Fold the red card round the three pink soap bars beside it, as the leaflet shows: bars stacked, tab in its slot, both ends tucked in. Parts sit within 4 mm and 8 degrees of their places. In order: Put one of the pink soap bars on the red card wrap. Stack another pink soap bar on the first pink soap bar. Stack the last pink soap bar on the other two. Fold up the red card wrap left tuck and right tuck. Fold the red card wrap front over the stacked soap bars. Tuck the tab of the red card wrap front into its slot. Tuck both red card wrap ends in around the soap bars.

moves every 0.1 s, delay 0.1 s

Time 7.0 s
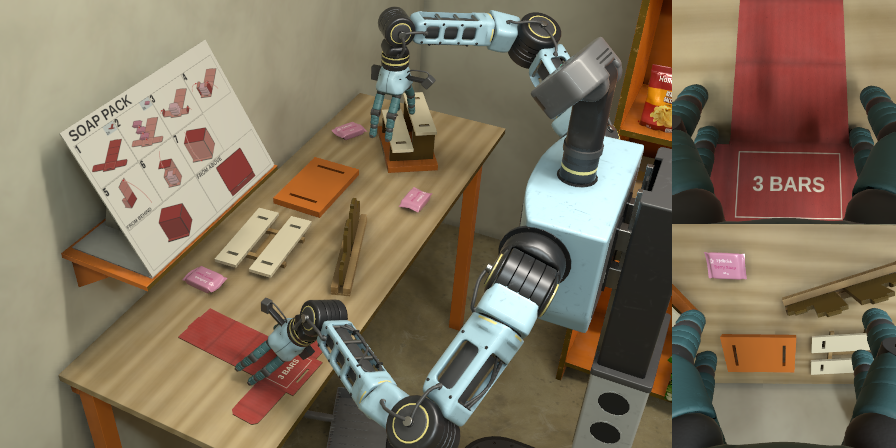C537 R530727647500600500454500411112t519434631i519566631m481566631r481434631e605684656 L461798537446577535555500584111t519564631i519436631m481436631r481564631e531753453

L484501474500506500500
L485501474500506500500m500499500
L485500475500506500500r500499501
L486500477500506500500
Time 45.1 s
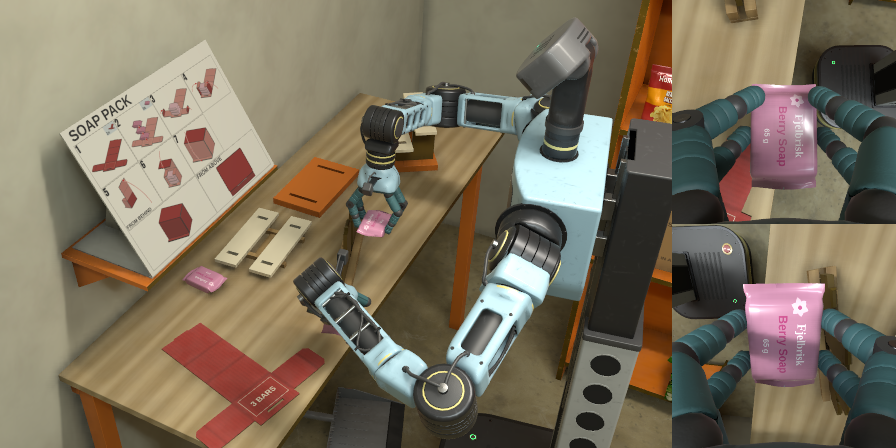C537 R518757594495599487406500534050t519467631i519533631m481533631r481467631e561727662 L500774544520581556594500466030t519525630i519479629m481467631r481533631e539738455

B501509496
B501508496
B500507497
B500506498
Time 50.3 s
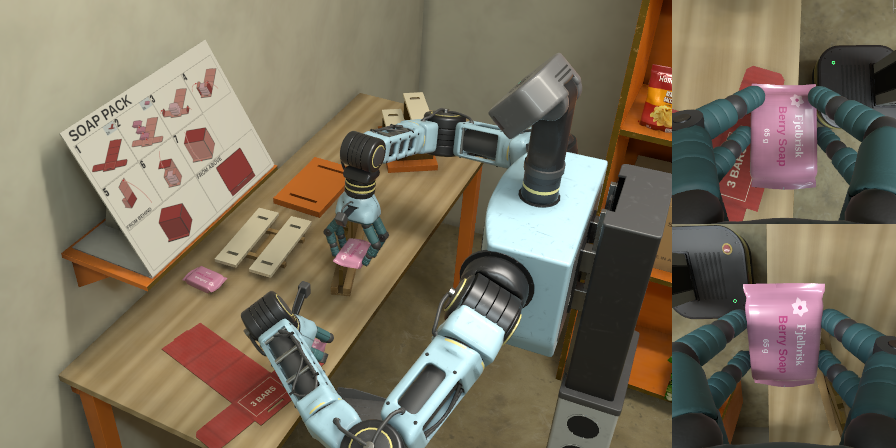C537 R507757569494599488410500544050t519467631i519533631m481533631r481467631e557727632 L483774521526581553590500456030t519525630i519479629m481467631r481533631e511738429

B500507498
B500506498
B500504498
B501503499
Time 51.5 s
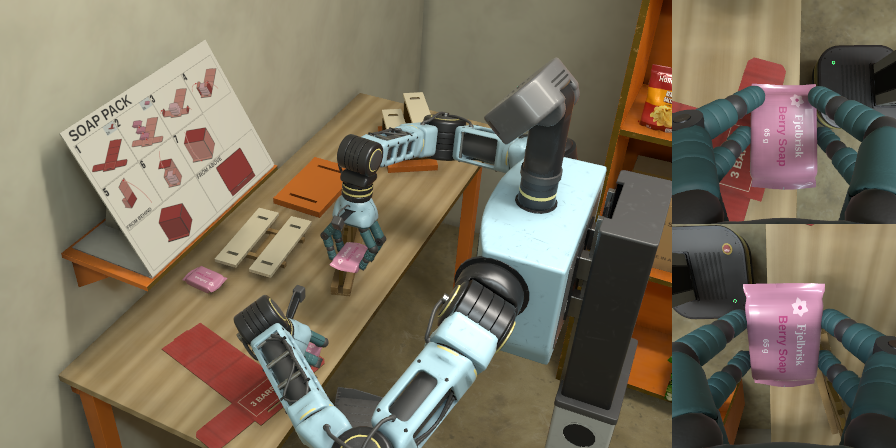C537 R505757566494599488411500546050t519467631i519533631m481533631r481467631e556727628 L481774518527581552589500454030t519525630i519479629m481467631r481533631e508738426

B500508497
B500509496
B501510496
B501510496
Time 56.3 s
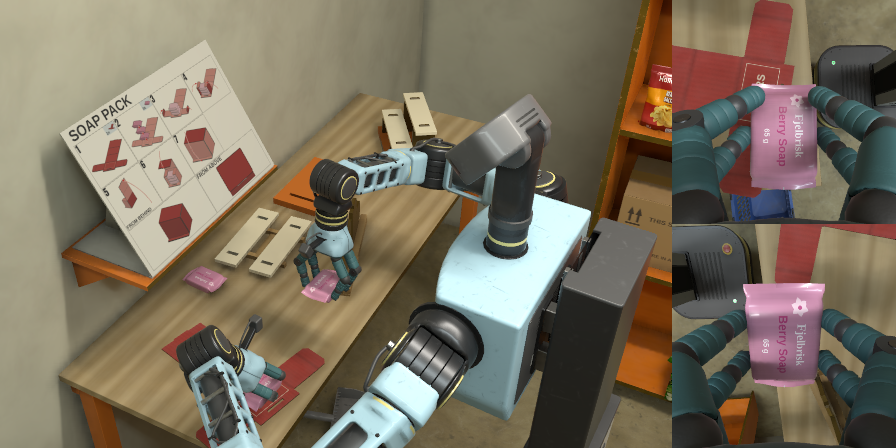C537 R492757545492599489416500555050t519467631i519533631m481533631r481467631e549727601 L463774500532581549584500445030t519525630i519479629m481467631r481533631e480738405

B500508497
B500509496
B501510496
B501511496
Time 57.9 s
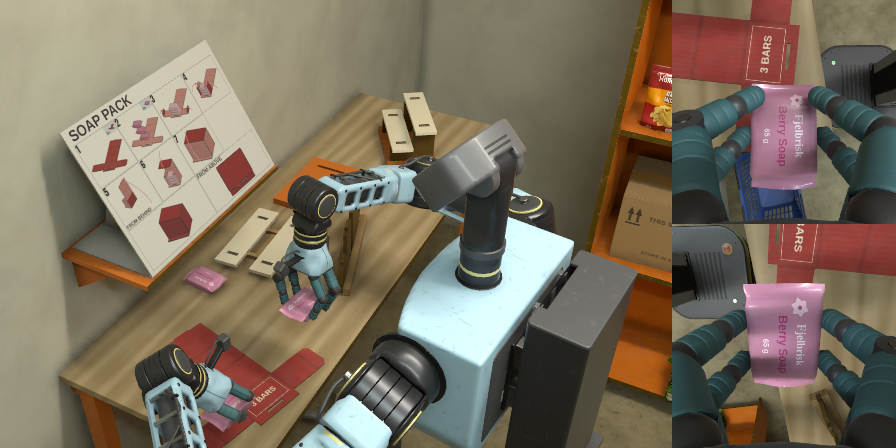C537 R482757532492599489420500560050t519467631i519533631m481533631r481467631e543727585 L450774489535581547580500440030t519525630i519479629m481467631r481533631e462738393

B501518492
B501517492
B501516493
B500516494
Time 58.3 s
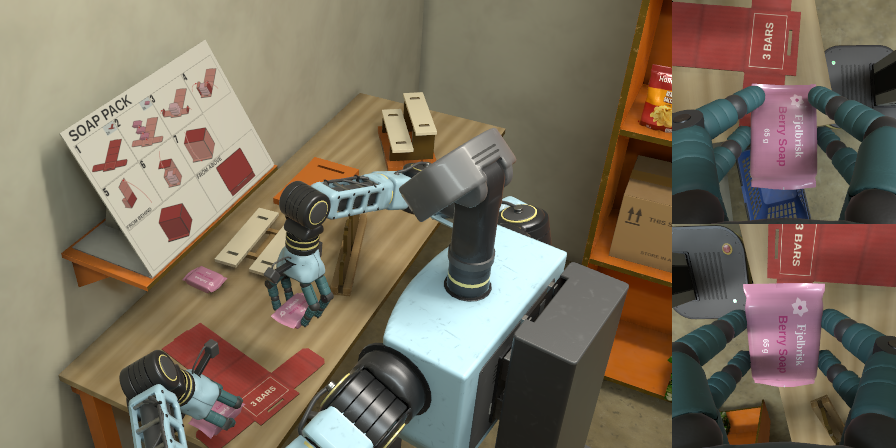C537 R479757528491599490421500562050t519467631i519533631m481533631r481467631e541727579 L446774486536581547579500438030t519525630i519479629m481467631r481533631e455738390

B500516493
B501516493
B501515494
B501514495
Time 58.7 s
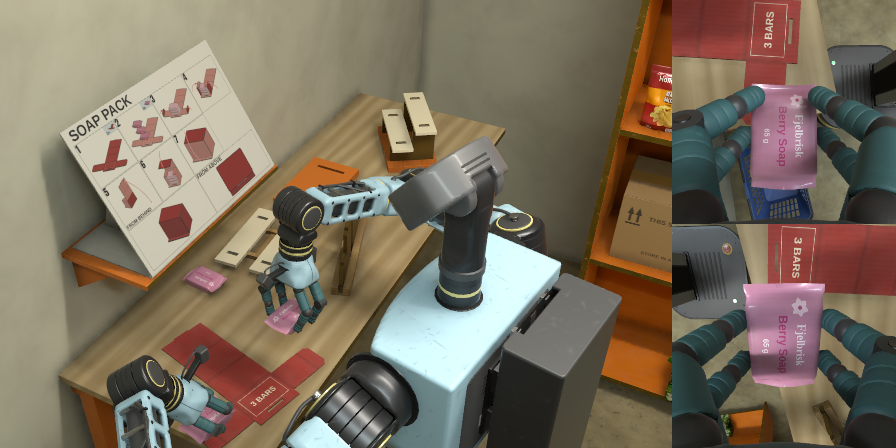C537 R476757524491599490423500563050t519467631i519533631m481533631r481467631e539727574 L443774482537581546577500437030t519525630i519479629m481467631r481533631e449738386

B501513495
B501512495
B500511495
B500510495
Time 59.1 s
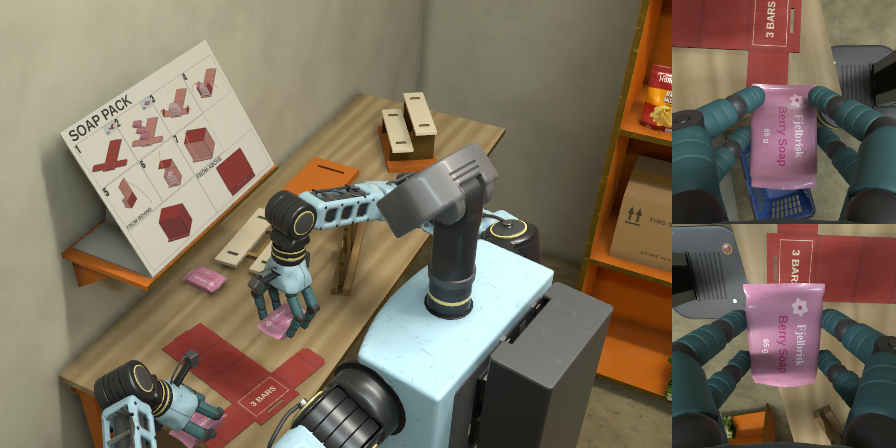C537 R473757521491599490424500565050t519467631i519533631m481533631r481467631e537727570 L439774480538581545576500435030t519525630i519479629m481467631r481533631e444738384

B500509496
B501508497
B501506497
B500505498
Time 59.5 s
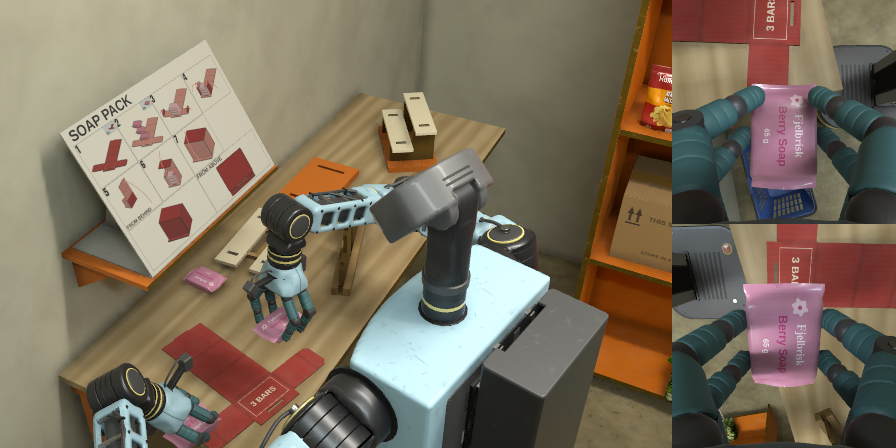C537 R471757519491599490424500565050t519467631i519533631m481533631r481467631e536727567 L436774478538581545576500435030t519525630i519479629m481467631r481533631e441738382

B500504499
B500503499
hold
hold
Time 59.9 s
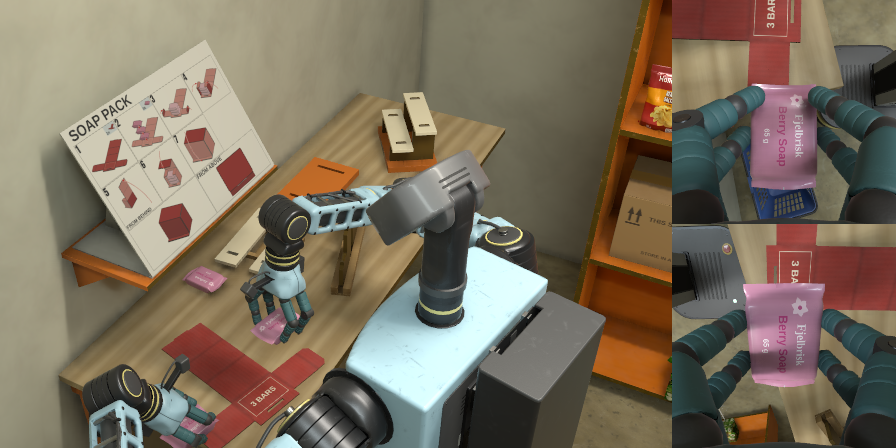C537 R471757518491599490425500566050t519467631i519533631m481533631r481467631e535727566 L436774477539581545575500434030t519525630i519479629m481467631r481533631e439738381

hold
hold
hold
hold
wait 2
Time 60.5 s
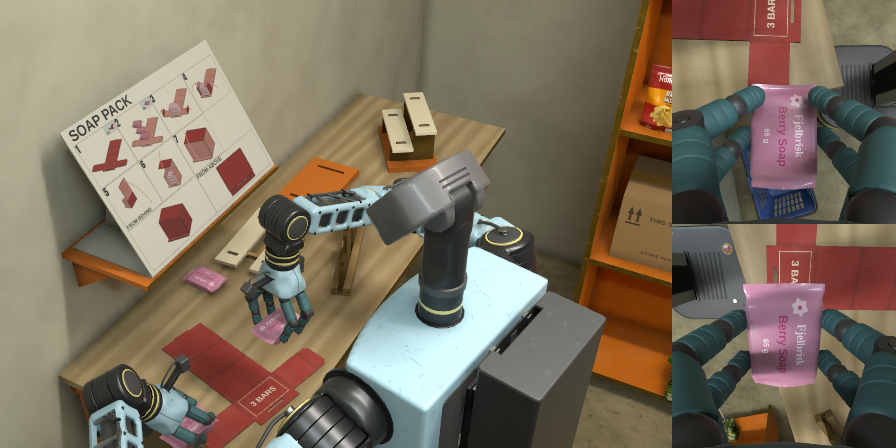C537 R471757518491599490425500566050t519467631i519533631m481533631r481467631e535727566 L436774477539581544575500434030t519525630i519479629m481467631r481533631e439738381

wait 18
R497514498
R492531497500501500500
R487549495
R484559494
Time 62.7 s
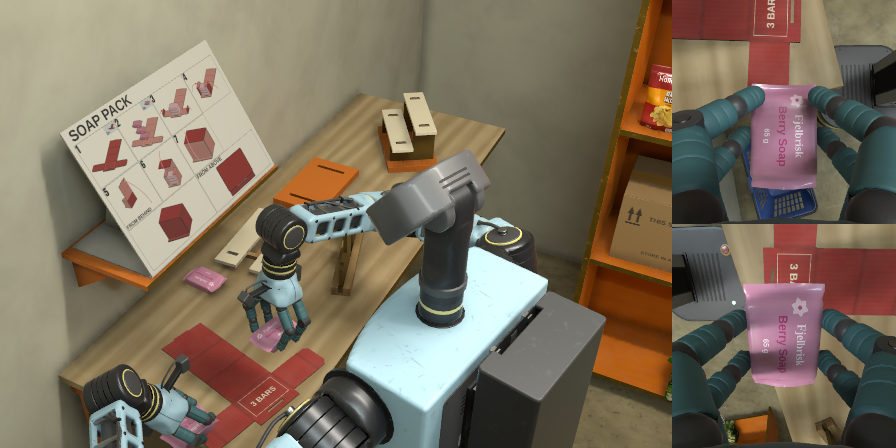C537 R469762517491599490425500566050t519467631i519533631m481533631r481467631e535729565 L436774477539581544575500434030t519525630i519479629m481467631r481533631e439738381

R483563493500501501500
R485561494500501501500
R490551496
R496538498
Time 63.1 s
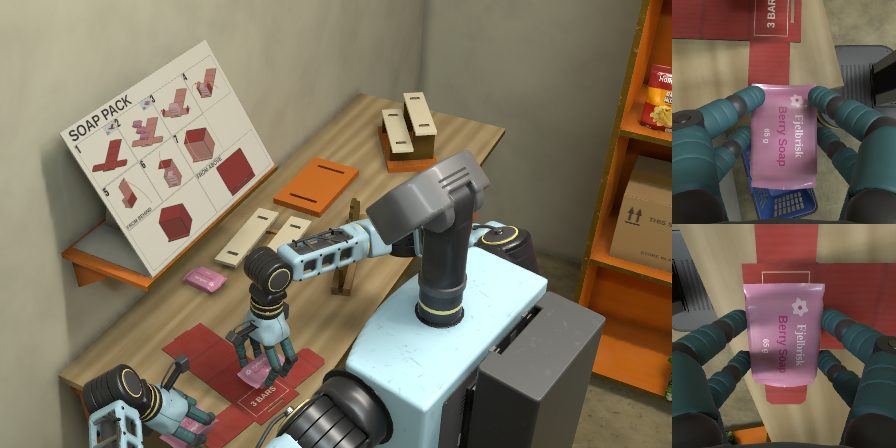C537 R462786515491599490426500567050t519467631i519533631m481533631r481467631e533738561 L436774477539581544575500434030t519525630i519479629m481467631r481533631e439738381

R500522499
hold
hold
hold
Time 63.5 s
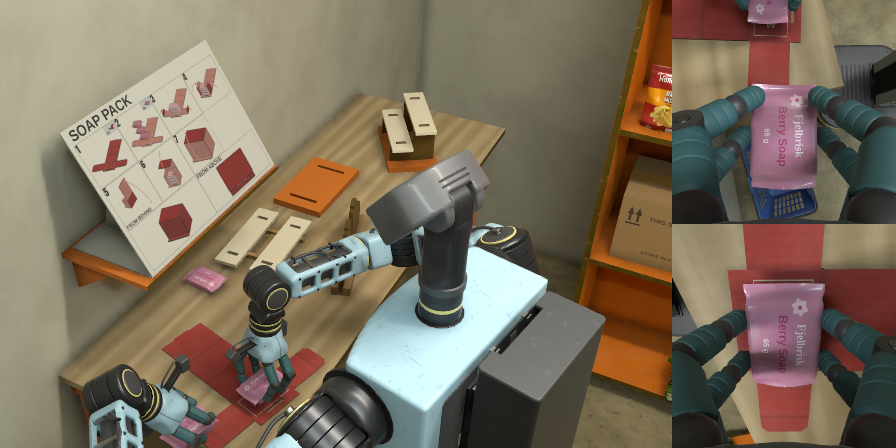C537 R461794515491599490426500567050t519467631i519533631m481533631r481467631e533742559 L436774477539581544575500434030t519525630i519479629m481467631r481533631e439738381

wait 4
R501505500
R501511500
R501514500e500502499
R501511500t500505499i500492499m500492499r500507499
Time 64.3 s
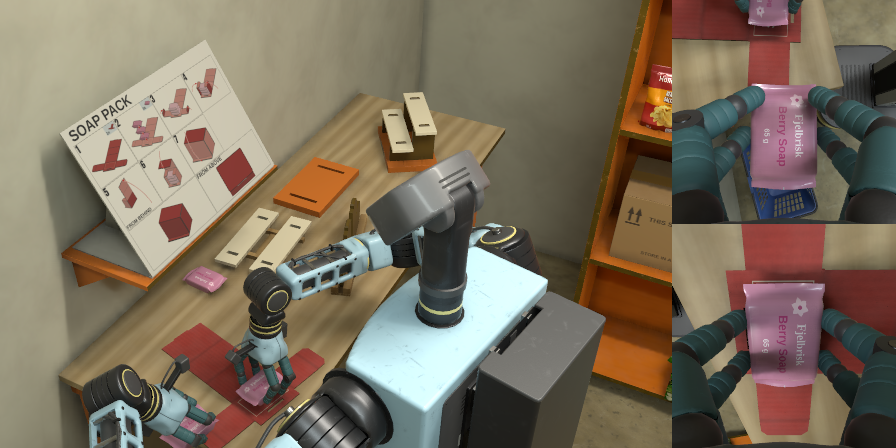C537 R461795515491599490426500567050t519467631i519533631m481533631r481467631e533742558 L436774477539581544575500434030t519525630i519479629m481467631r481533631e439738381

R501506500t500502500i500497500m500497500r500502500
Rt500499500i500501500m500501500r500499500
Rt500497500i500503500m500503500r500497500
Rt500495500i500505500m500505500r500495500
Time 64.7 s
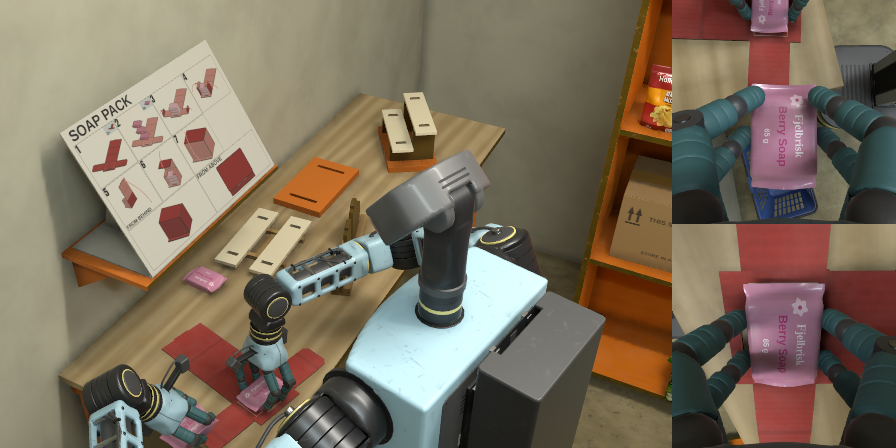C537 R461799515491599490426500567051t519467631i519534631m481534631r481466631e533743558 L436774477539581544575500434030t519525630i519479629m481467631r481533631e439738381

Rt500491500i500509500m500509500r500491500
Rt500493500i500507500m500507500r500493500
Ri500504500m500504500r500496500
hold
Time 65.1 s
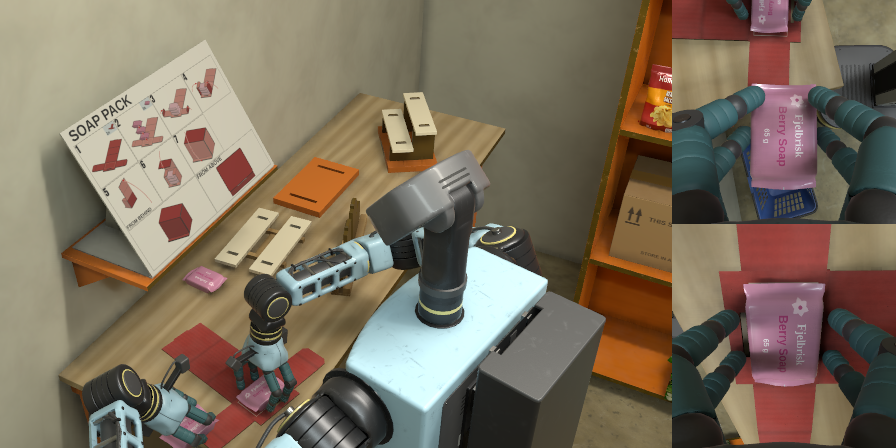C537 R461799515491599490426500567067t519459631i519541631m481542631r481459631e533743558 L436774477539581544575500434030t519525630i519479629m481467631r481533631e439738381

hold
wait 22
R501488500
R501477500
R502467500
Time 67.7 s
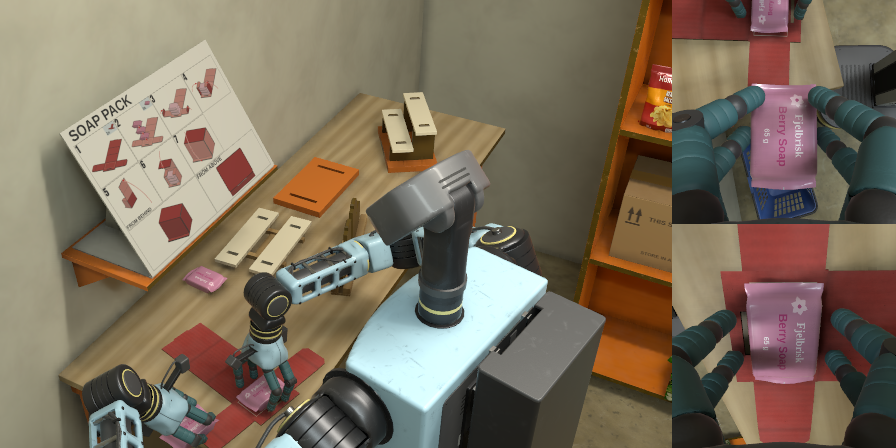C537 R461796515491599490426500567069t519458631i519542631m481543631r481458631e533742558 L436774477539581544575500434030t519525630i519479629m481467631r481533631e439738381

R501466503499502501500 L503500502
R495472519496510503500 L511502514
R489481537493521507500 L521504528
R483490555491530511500 L531507544
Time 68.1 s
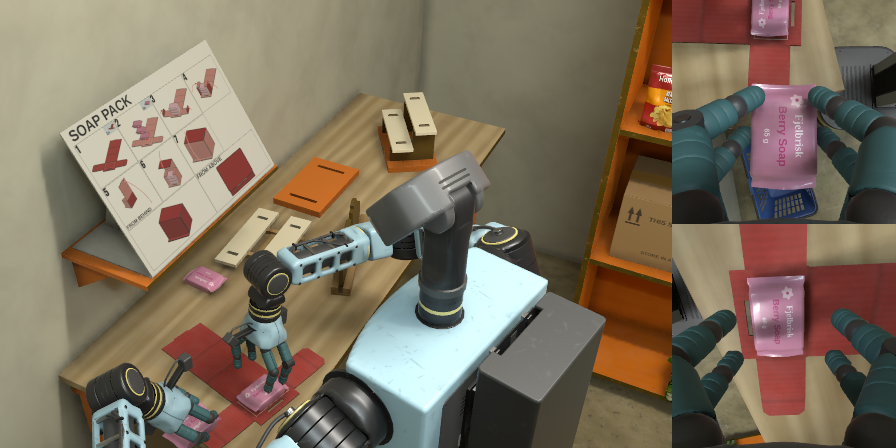C537 R461787516489599489428500570069t519457631i519542631m481543631r481458631e533739560 L437774479539581545575500434030t519525630i519479629m481467631r481533631e439739382

R481496565491535514500 L538508554500501500500
R479501569492536516500e532504513 L542509559
R477505569494537518500e528505509 L543510560
R476507569496537519500 L542510558500501501500
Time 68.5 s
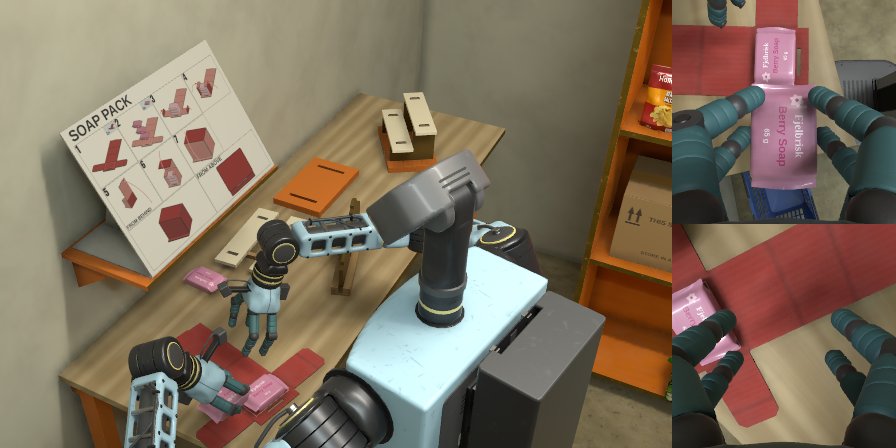C537 R452784540466593487466501594069t519457631i519542631m481543631r481458631e544740566 L450778499540581544575499433030t519525630i519479629m481467631r481533631e437750398

R476509569498538520500 L539510553
R476510569501538521500 L529515537
R476511568503538520500 L516520520
R475512566505537520500 L506516507
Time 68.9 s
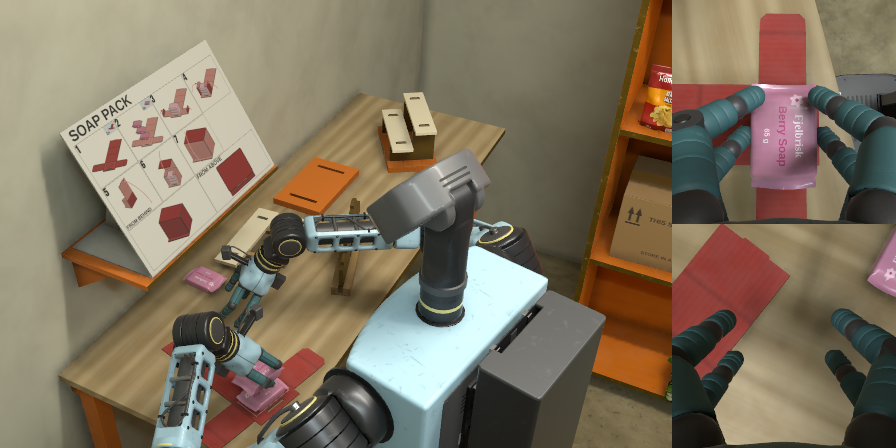C537 R443788566444582507512500599069t519457631i519542631m481543631r481458631e550743566 L463783516539581543574500433030t519525630i519479629m481467631r481533631e439757417

R475512563507536519500e484514486 L502509501
R478510553508530516500
R483507541507524512500
R490504524505514507500
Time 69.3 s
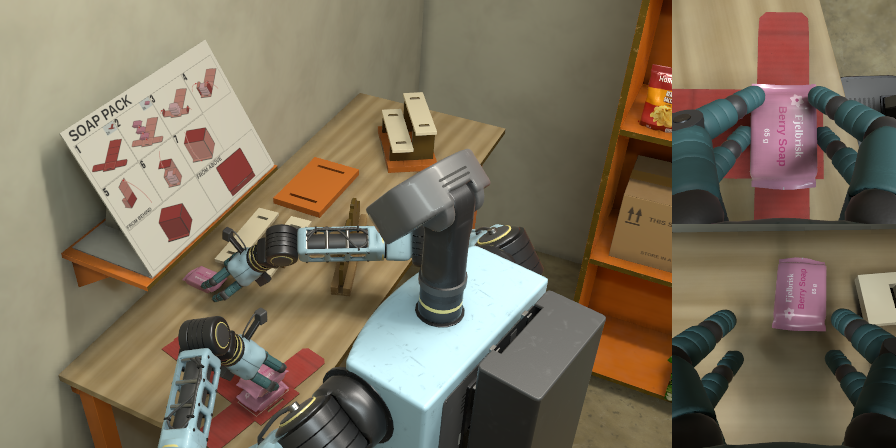C537 R435791589437568537551501586069t519457631i519542631m481543631r481458631e547748562 L464786517539581543574500433030t519525630i519479629m481467631r481533631e441758419

hold
hold
R501500499501501501500
hold
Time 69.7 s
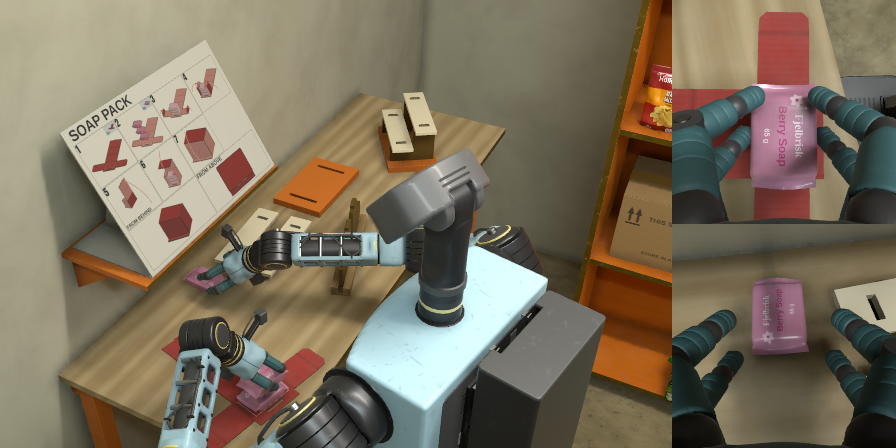C537 R433792593438565544558500581069t519457631i519542631m481543631r481458631e543749560 L464786517539581543574500433030t519525630i519479629m481467631r481533631e441758418

L500499499
hold
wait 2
R500498499 L500499499
hold
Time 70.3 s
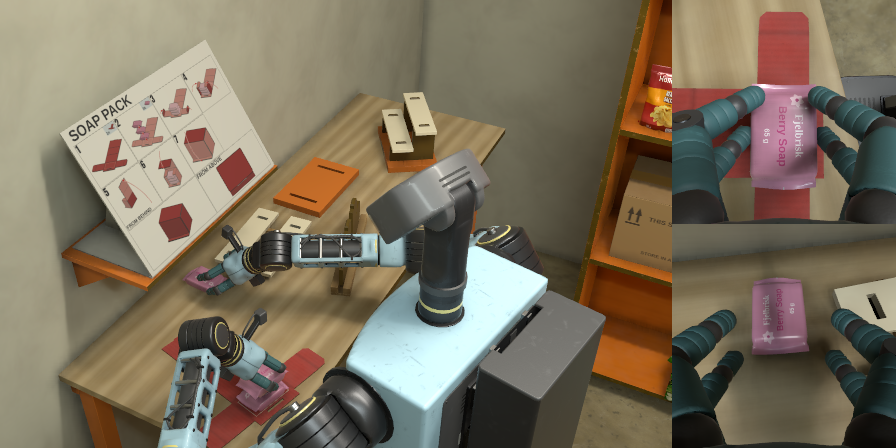C537 R433792593438564545559500581069t519457631i519542631m481543631r481458631e543750559 L463786517539581543574500433030t519525630i519479629m481467631r481533631e440758418

hold
hold
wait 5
R492502504500498500500 L501505500
R483505509500496500500 L501511500
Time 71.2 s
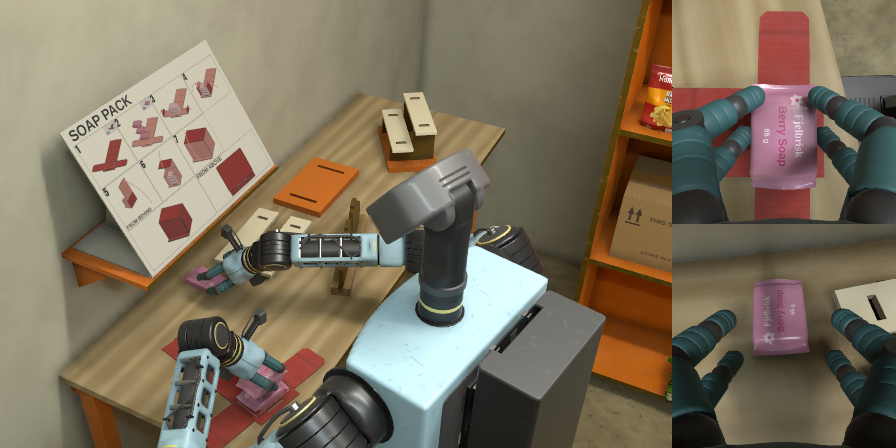C537 R432792593438564545559500581069t519457631i519542631m481543631r481458631e543750559 L463786517539581543574500433030t519525630i519479629m481467631r481533631e440758418

R478507512500496500500 L501514500
R478507512500497500500 L500512499
R481507511
R484505509 L501502499
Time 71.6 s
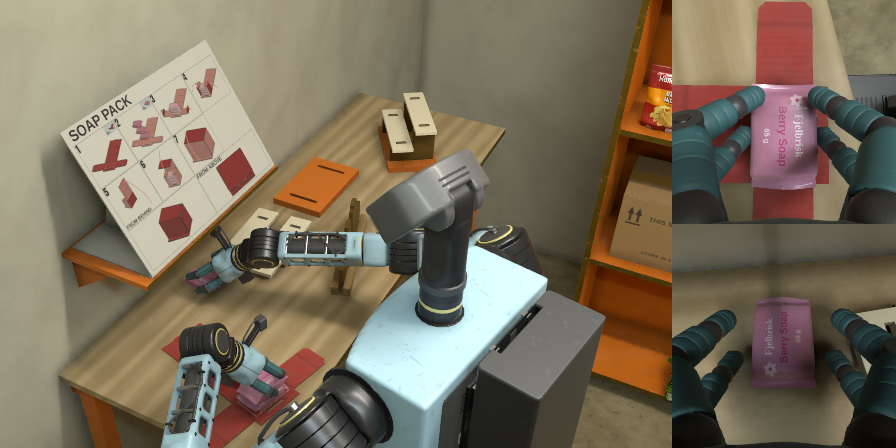C537 R425795598436565542555501584069t519457631i519542631m481543631r481458631e535747556 L463791517539581543574500433030t519525630i519479629m481467631r481533631e441759418

R491503506
hold
R500499500
Rt500506500i500494500m500494500r500506500 Lt500501500
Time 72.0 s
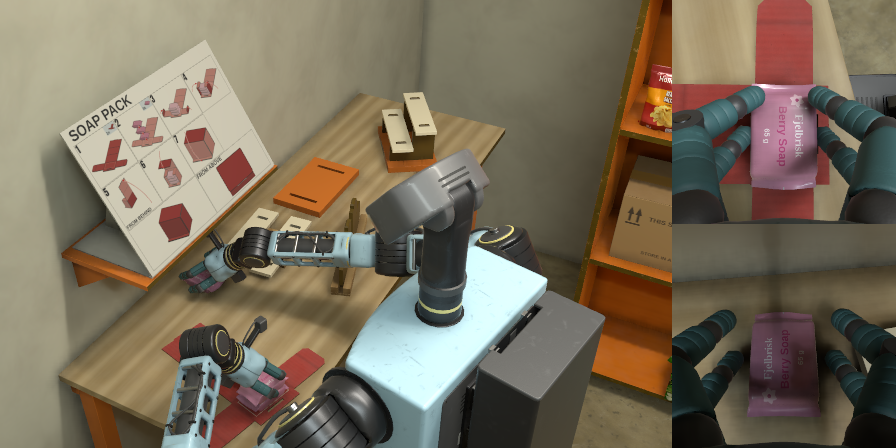C537 R421797600436564542555500584069t519457631i519542631m481543631r481458631e528745553 L463791517539581543574500433030t519525630i519479629m481467631r481533631e442760418

Rt500512500i500488500m500488500r500512500 Lt500505501i500495501m500507499r500493499
Rt500512500i500488500m500488500r500512500 Lt500512502i500486502m500498500r500502500
Rt500512500i500488500m500488500r500512500 Lt500515501i500480501m500491500r500509500
Rt500501500i500498500m500498500r500502500 Lt500512500i500484501m500491500r500509500
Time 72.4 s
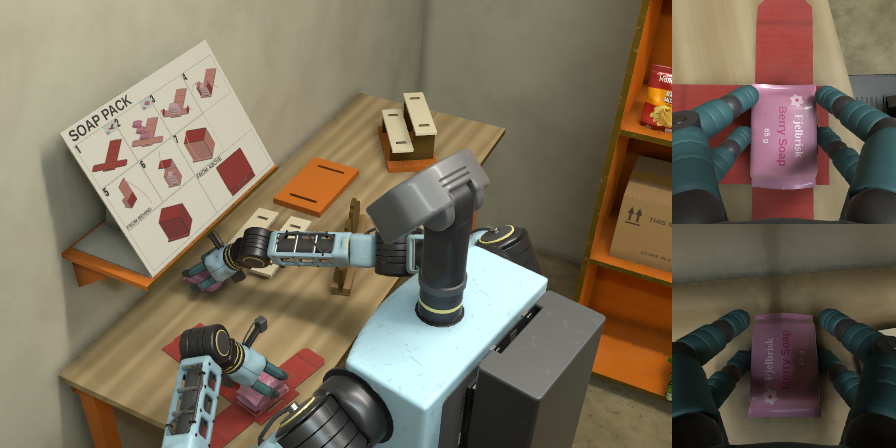C537 R421796600436564542555500584047t519469631i519532631m481534631r481466631e528745553 L463791517539581543574500433046t519533631i519471631m481465631r481535631e442760418

Rt500501500i500496499m500493499r500507499
Rt500503498i500492497m500487497r500512497
Rt500504499i500492498r500513497
hold
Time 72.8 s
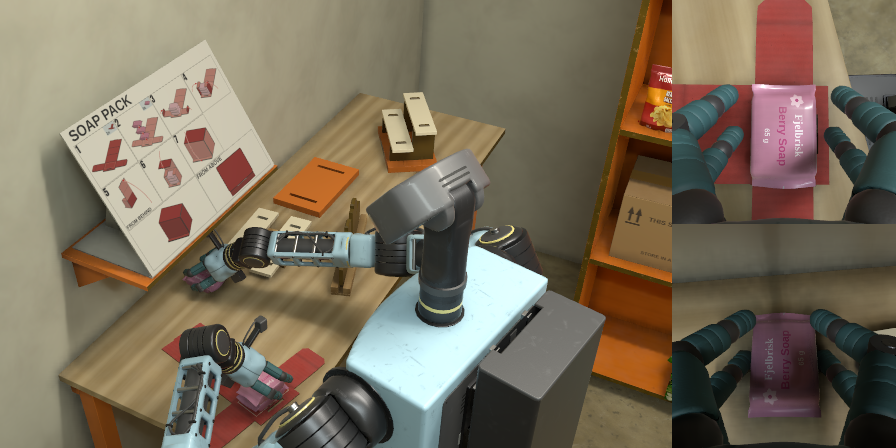C537 R421796600436564542555500584038t519472631i519527630m481533631r481467631e528745553 L463791517539581543574500433067t519542631i519459631m481458631r481542631e442760418

Rr500512498
hold
Rm500488498
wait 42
R502499499 L501500500
hold
hold
hold
hold
hold
hold
hold
hold
hold
hold
hold
hold
hold
hold
hold
hold
hold
hold
hold
hold
hold
hold
hold
hold
hold
hold
hold
R508491487500493500500 L498488496
